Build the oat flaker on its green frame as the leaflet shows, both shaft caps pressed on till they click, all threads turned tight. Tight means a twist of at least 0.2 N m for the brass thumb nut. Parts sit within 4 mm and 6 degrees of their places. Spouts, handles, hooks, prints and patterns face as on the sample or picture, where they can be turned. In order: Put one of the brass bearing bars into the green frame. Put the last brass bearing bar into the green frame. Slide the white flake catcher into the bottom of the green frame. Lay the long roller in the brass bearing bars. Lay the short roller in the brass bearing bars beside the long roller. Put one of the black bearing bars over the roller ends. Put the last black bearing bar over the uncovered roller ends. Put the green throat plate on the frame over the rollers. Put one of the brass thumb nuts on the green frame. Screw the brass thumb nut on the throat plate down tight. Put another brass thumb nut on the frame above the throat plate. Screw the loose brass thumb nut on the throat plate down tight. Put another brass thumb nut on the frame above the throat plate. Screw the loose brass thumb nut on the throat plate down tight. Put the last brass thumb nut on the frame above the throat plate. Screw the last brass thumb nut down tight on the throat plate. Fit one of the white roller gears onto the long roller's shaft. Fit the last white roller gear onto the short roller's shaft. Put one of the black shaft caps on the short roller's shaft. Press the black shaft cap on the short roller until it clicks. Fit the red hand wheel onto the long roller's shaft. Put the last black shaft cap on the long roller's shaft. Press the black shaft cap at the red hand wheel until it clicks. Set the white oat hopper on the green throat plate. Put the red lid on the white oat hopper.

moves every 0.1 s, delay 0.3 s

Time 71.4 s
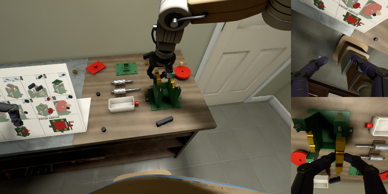C553 R512598353497597524401500489009t500487645i500513646e558511311 L406576287500600500583500556045t500531646i500469646e368494249

hold
R501502499500500501500
R502505499501500502500
R502505499
R501504499
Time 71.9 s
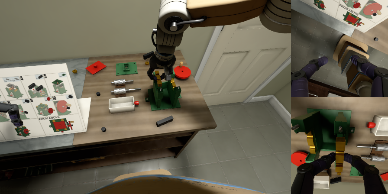C553 R512599354498597525401500488009t500487645i500513646e557511311 L406576287500600500583500556045t500531646i500469646e368494249

R501503499
R501501499
R501500499
R501500499
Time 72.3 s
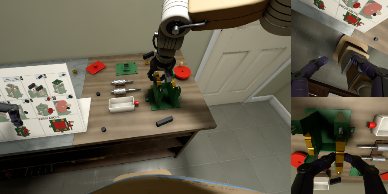C553 R512602354496597525401499488009t500487645i500513646e558513311 L406576287500600500583500556045t500531646i500469646e368494249

R502500498
R502500498
R501500498
hold
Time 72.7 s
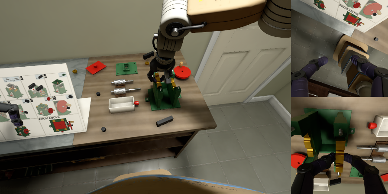C553 R512602354496597525401499488009t500487645i500513646e558514312 L406576287500600500583500556045t500531646i500469646e368494250

R501499498
R501500499
hold
hold
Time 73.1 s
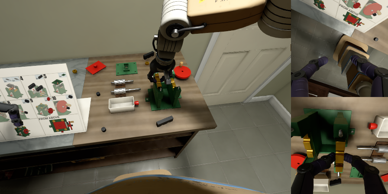C553 R512603353496597526401499488009t500487645i500513646e559514312 L406576287500600500583500556045t500531646i500469646e368494249

hold
R501507499
R501516499
R501520499
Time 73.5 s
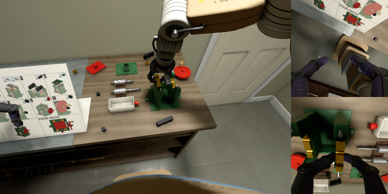C553 R512603354496597525401499488009t500487645i500513646e558514312 L406576287500600500583500556045t500531646i500469646e368494249

R501518499
R501514499
R501509499
hold
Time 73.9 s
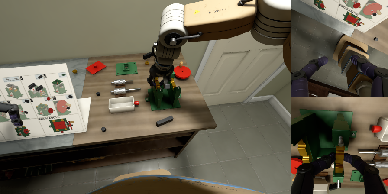C553 R512610354496597525401499488009t500487645i500513646e558518313 L406576287500600500583500556045t500531646i500469646e368494249

R501500498
hold
hold
R501500499t500516493i500477489
Rt500501500i500499500
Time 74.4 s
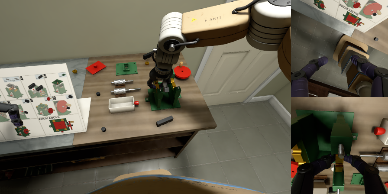C553 R512614354496597526401499488009t500487645i500513646e557521313 L406576287500600500583500556045t500531646i500469646e368494249

Rt500498500i500502500
Rt500496500i500503500
hold
hold
Ri500501500
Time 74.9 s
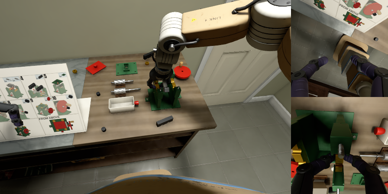C553 R512614354496597526401499488015t500484646i500515646e557521313 L406576287500600500583500556045t500531646i500469646e368494250

Ri500502500
Rt500499500
hold
hold
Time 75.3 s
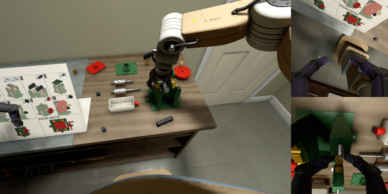C553 R512614354496597526401499488018t500482646i500516646e557522313 L406576287500600500583500556045t500531646i500469646e368494249

hold
R502488497t500487500i500513500
R502477496t500476500i500524500
R502468496500499500500t500479500e501478496
R502462497499498499500i500514500
R502453497499495499500
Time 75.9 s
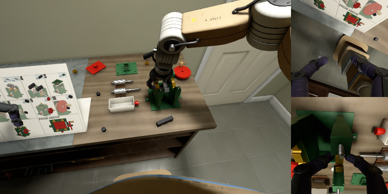C553 R512612353496597526401499488024t500479646i500520646e558521313 L406576287500600500583500556045t500531646i500469646e368494249

R501444498499493498500
R501439499499491497500
R501437499498489497500
R501437499498488497500e487463478
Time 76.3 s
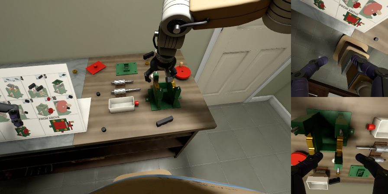C553 R512597352496597525401500485066t500459646i500541646e560510311 L406576287500600500583500556045t500531646i500469646e368494249

R501436499498487497500e480462474
R502436499498486496500e473468472
R502438497497486496500e468476473
R505442489497485497500e475478473
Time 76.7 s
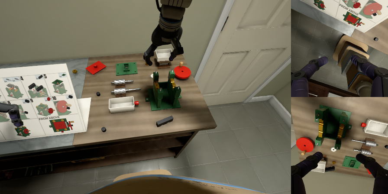C553 R512572352496597522405503470067t500458646i500541646e558495304 L406576287500600500583500556045t500531646i500469646e368494249

R509454480498485497500e489480476
R514488472497485497500e516488492
R515523471497486497500e535498508
R511548480497486497500
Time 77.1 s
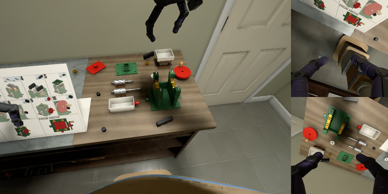C553 R513543350496598518415506448067t500458646i500541646e548480289 L406576287500600500583500556045t500531646i500469646e368494250

R505558492498486497500
R500561498498487498500
R499561499498489499500
R500557498498491499500
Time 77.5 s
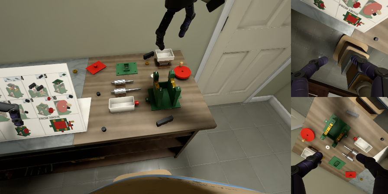C553 R517554341498599514427508432067t500458646i500541646e560483295 L406575287500600500583500556045t500531646i500469646e368494250

R502549498499492499500
R502537498500494500500
R502526498500497500500
R501512499
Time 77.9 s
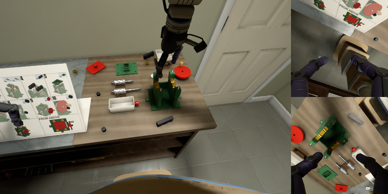C553 R516577341498599511438507422067t500458646i500541646e562492302 L406576287500600500583500556045t500531646i500469646e368494249

hold
R501499499
hold
B500501501
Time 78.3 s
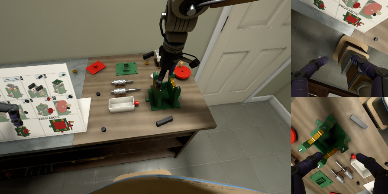C553 R517589341499600510442507419067t500458646i500541646e561499306 L406576287500600500583500556045t500531646i500469646e368494249

B503509507
B508523518
B513537530
B516547538
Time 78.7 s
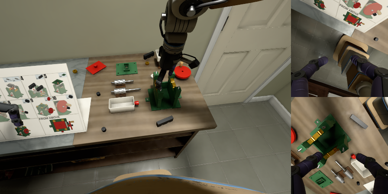C553 R516589341498599510442507419067t500458646i500541646e560499307 L405575287500600500583500556045t500531646i500469646e367494250

B518551541
B517547539
B513538531
B509525521
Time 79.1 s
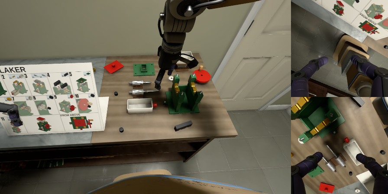C553 R516589341498599510442507419067t500458646i500541646e564499304 L405576287500600500583500556045t500531646i500469646e370495250

hold
hold
hold
hold
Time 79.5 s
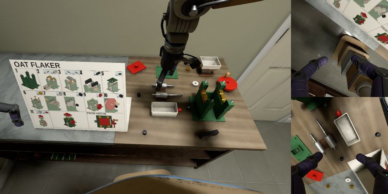C553 R518589341499599510442508419067t500458646i500541646e565499306 L407576286501600500583499556045t500531646i500469646e371494250

hold
hold
hold
hold
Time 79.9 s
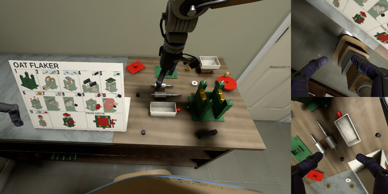C553 R516589341498599510442507419067t500458646i500541646e561499306 L405575287500600500583500556045t500531646i500469646e367494250

R503506496499496500500
R503515493498490499500
R504525490497481498500 L500499499
R505531488496474498500
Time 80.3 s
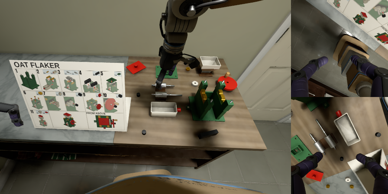C553 R517590341498600509444507418067t500458646i500541646e562500307 L406576287500600500583500556045t500531646i500469646e368494250

R506533487496471498500
R507531488496472498500
R505523490497480499500
R503516492498488500500
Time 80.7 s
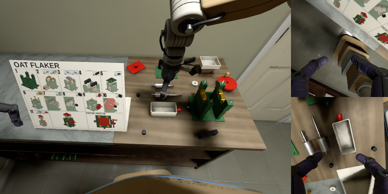C553 R518602336499600504474503403067t500458646i500541646e561505309 L405576287500600500583500556045t500531646i500469646e368494249

R503508495499495500500
R502502498
hold
hold
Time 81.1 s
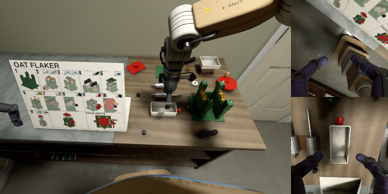C553 R519610333500600500495500400067t500458646i500541646e560509310 L405576287500600500583500556045t500531646i500469646e368494249

R501507499
R502516499
R502525499e500526507
R502530499e499530507
R502528499e498526505
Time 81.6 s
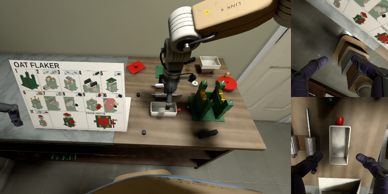C553 R519611333500600500495500400067t500458646i500541646e560510311 L405576287500600500583500556045t500531646i500469646e368494249

R501521499
R501516499
R501512499
R501506499
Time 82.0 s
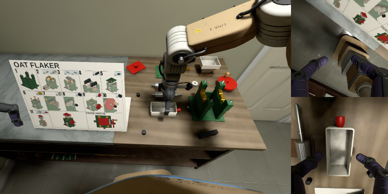C553 R520624333500600500495500400067t500458646i500541646e559522313 L405576287500600500583500556045t500531646i500469646e368494249

R501501499
hold
hold
Rt500505500i500495500
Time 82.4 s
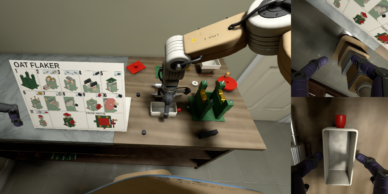C553 R519629333500600500495500400067t500458646i500541646e559525314 L405576287500600500583500556045t500531646i500469646e368494249

hold
Rt500505500i500495500
Rt500505500i500495500
Rt500505500i500495500
Rt500501500i500499500
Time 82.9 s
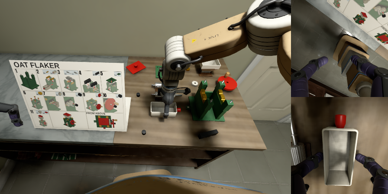C553 R519629333500600500495500400060t500462646i500538646e559525314 L405576287500600500583500556045t500531646i500469646e368494249

Rt500505499i500491498
Rt500511498i500482496
Rt500516496i500475494
Ri500477495
R501493499t500517496i500476494
R501484499
R493481499
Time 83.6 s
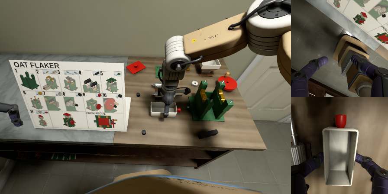C553 R519629333500600500495500400053t500465646i500534646e559525314 L405576287500600500583500556045t500531646i500469646e368494249

R478488499
R471496500
R474502500
R483504500
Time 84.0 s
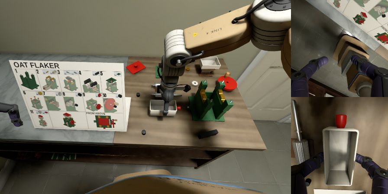C553 R517624333500600500495500400052t500465646i500534646e559522313 L405576287500600500583500556045t500531646i500469646e368494249

hold
hold
hold
hold
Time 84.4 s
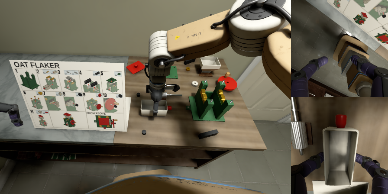C553 R508625334500600500495500400052t500465646i500534646e549524312 L406576287500600500583500556045t500531646i500469646e368494249

R500504499
R500509499501500500500
R501509499
R501506499
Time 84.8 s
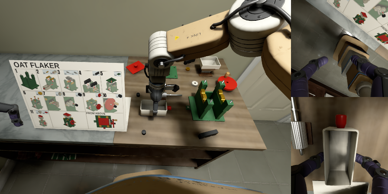C553 R508625334500600500495500400052t500465646i500534646e549524312 L406576287500600500583500556045t500531646i500469646e368494249

hold
hold
hold
Rt500513498i500482497
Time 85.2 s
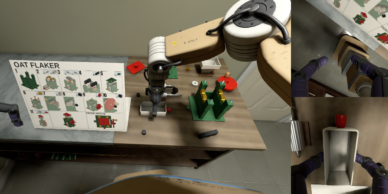C553 R507629334500600501495501400052t500465646i500534646e548527312 L406576287500600500583500556045t500531646i500469646e368494249

Rt500504499i500494499
R502499499t500499500i500501500
Rt500497500i500503500
Rt500496500i500504500
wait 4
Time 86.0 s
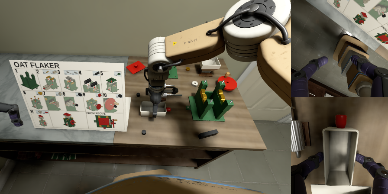C553 R508629334500600501495501400060t500462646i500538646e548527312 L406576287500600500583500556045t500531646i500469646e368494249

hold
R501488499
R501478499
R501475499
R501478498
R502486498
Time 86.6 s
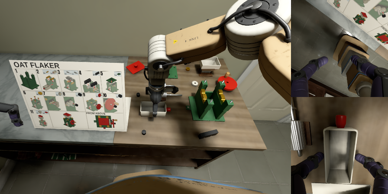C553 R507626334500600501495501400062t500460646i500539646e548526312 L406576287500600500583500556045t500531646i500469646e368494249

R501493499
R501498499
hold
hold
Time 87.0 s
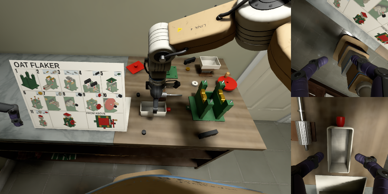C553 R508619334500600501495501400062t500460646i500539646e550520312 L406576287500600500583500556045t500531646i500469646e368494249

hold
R508496498500500502500t500512500i500488500
R517492498500500504500
R528491499500500508500t500512500i500488500
R534493498500500511500t500501500i500499500
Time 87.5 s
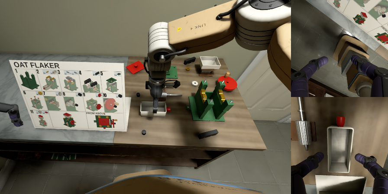C553 R508619334500600501495501400062t500461646i500539646e550520312 L406576287500600500583500556045t500531646i500469646e368494249

R536498498500500512500t500505499i500493499
R534503497500500511500t500504500i500496500
R526505497500500508500
R517504498500500504500t500501500i500498500
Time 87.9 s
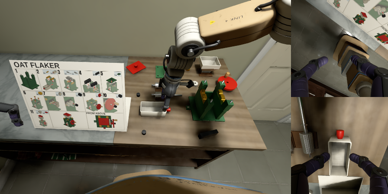C553 R519616333488599501495501400039t500472646i500528646e567518313 L406576287500600500583500556045t500531646i500469646e368494249

R509502499t500507498i500489497
Rt500503499i500496499
Rt500508498i500489497
Rt500497502i500505502
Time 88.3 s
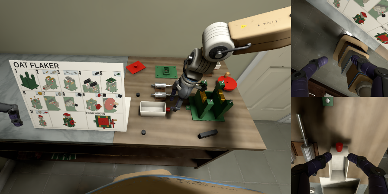C553 R527618333478598502495500400030t500477646i500523646e584520311 L405576287500600500583500556045t500531646i500469646e367494249

R500501499i500505502
R499508499500500501500
R497517499
R496522500t500499500
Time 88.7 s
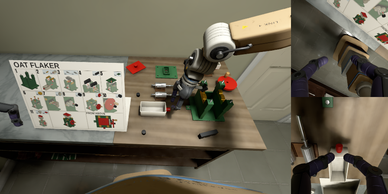C553 R528619333479598502495500400023t500479646i500519646e585521311 L405576287500600500583500556045t500531646i500469646e368494249

R495522500
R495519499
R497513499
R499507499
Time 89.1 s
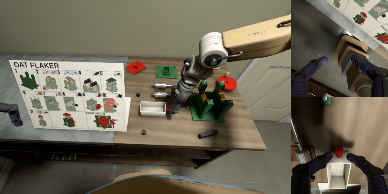C553 R526627333478598501495500400028t500477646i500522646e582527312 L405576287500600500583500556045t500531646i500469646e368494249

hold
R501499499
hold
Rt500505500i500495500
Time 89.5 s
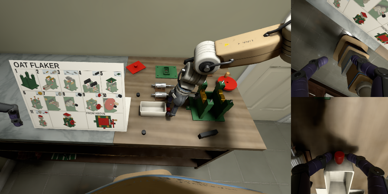C553 R525632333478597501495500400028t500477646i500522646e581530313 L405576287500600500583500556045t500531646i500469646e368494249

hold
Rt500505500
Rt500505500i500495500
Rt500505500i500495500
Rt500501500i500499500
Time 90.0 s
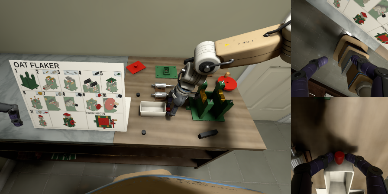C553 R525631333478597501495500400020t500481646i500518646e581530313 L405576287500600500583500556045t500531646i500469646e368494249

Rt500512495i500483493
Rt500523488i500467481
R501498499t500530481i500458471
R501491499t500529483i500459473
R502482499t500529483i500458473
R506474498500506499500e505481497
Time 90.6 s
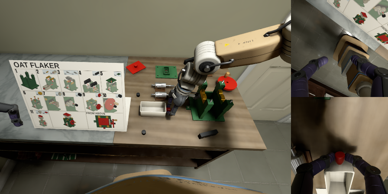C553 R525631333478597501495500400013t500486646i500515646e581530313 L405576287500600500583500556045t500531646i500469646e368494249

R511468497500512499500t500528484e511477495
R518469496500516499500
R522472496500517499500
R520482496500513499500
